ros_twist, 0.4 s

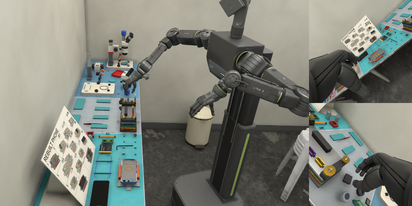R 499 -404 140, 3 0 -100, 100 -6 3, 17, tips 13 25 104, 20 55 105, 5 55 105, -8 34 56, -17 32 50. L 386 322 387, 0 0 -100, -97 26 0, 81, tips 13 10 103, 18 -89 104, 3 -90 105, -11 -90 102, -24 -88 86. Base. Camera 991 1235 1016, -33 -81 -48, -94 34 7

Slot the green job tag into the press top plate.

right_twist: {linear: {x: -0.033, y: -0.186, z: -0.103}, angular: {x: 0.01, y: -0.02, z: -0.36}}
right_gripper: {position: 0.018}
right_thumb: {thumb_x: 0.000, thumb_y: 0.000, thumb_z: 0.000}
right_index: {index_x: 0.000, index_y: 0.000, index_z: 0.000}
right_middle: {middle_x: 0.000, middle_y: 0.000, middle_z: 0.000}
right_ring: {ring_x: 0.000, ring_y: 0.000, ring_z: 0.000}
right_little: {little_x: 0.000, little_y: 0.000, little_z: 0.000}
left_twist: {linear: {x: 0.000, y: 0.000, z: 0.000}, angular: {x: 0.00, y: 0.00, z: 0.00}}
left_gripper: {position: 0.081}
left_thumb: {thumb_x: 0.000, thumb_y: 0.000, thumb_z: 0.000}
left_index: {index_x: 0.000, index_y: 0.000, index_z: 0.000}
left_middle: {middle_x: 0.000, middle_y: 0.000, middle_z: 0.000}
left_ring: {ring_x: 0.000, ring_y: 0.000, ring_z: 0.000}
left_little: {little_x: 0.000, little_y: 0.000, little_z: 0.000}
cmd_vel: {linear: {x: 0.000, y: 0.000}, angular: {z: 0.000}}
